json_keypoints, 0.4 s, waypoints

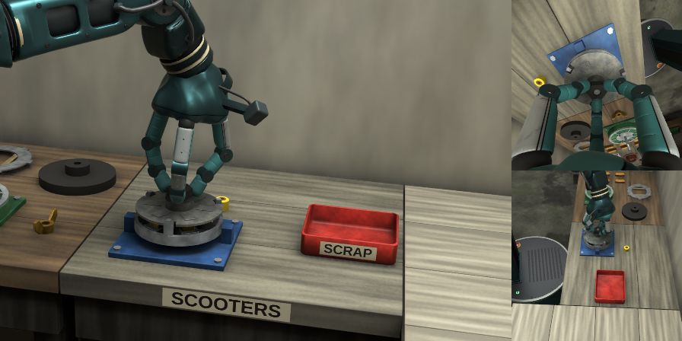R 347 -408 77, -5 11 -99, -40 91 12, 25, tips 0 -21 152, 18 10 152, -18 10 152. Base. Camera -639 -407 489, 93 -9 -37, -8 -100 5
{"arm": {"points": [352.1, -420.8, 195.7, 355.7, -428.0, 73.9, 337.6, -387.3, 79.2], "thumb": [0.0, -20.7, 151.6], "index": [18.0, 10.4, 151.6], "middle": [-17.9, 10.3, 151.8]}, "base": [0.0, 0.0, 0.000]}

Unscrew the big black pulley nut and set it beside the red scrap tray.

{"arm": {"points": [346.9, -422.0, 195.7, 347.5, -431.6, 73.4, 345.0, -381.4, 80.0], "thumb": [0.0, -24.9, 151.9], "index": [21.0, 12.0, 151.9], "middle": [-21.0, 12.0, 152.1]}, "base": [-0.2, 0.0, 0.000]}
